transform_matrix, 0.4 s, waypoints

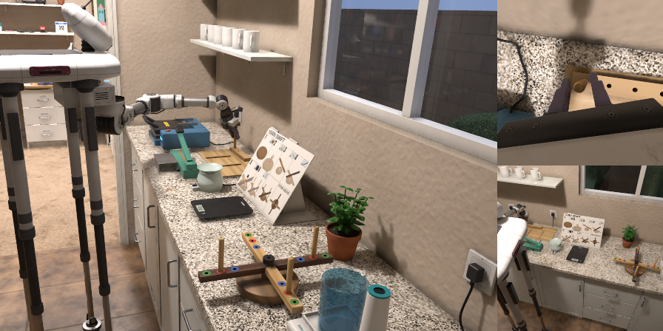R 961 116 974, 45 7 -89, 15 -99 0, 33. Base. Camera -320 -1898 1626, 53 78 -33, 83 -55 4
matrix: 0.882 0.146 0.448 0.961 0.130 -0.989 0.067 0.116 0.453 -0.001 -0.891 0.974; gripper: 0.033
base: 0.000 0.000 0.000

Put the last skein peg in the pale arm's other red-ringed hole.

matrix: 0.881 0.147 0.449 0.961 0.130 -0.989 0.067 0.116 0.454 -0.001 -0.891 0.961
